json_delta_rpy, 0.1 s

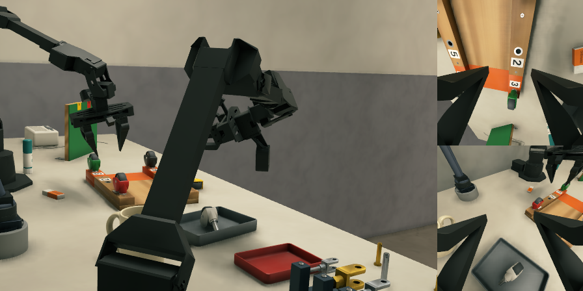R 361 -45 1009, -64 62 -45, 66 75 10, 62. L 310 282 935, 21 12 -97, -98 9 -20, 56. Camera -168 -961 1190, 54 83 -18, 84 -54 5

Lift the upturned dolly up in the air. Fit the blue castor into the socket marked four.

{"right": {"rotation": {"roll": 0.1, "pitch": -0.1, "yaw": 0.0}}, "left": {"position": {"x": -0.1, "y": 0.1, "z": 1.3}}}
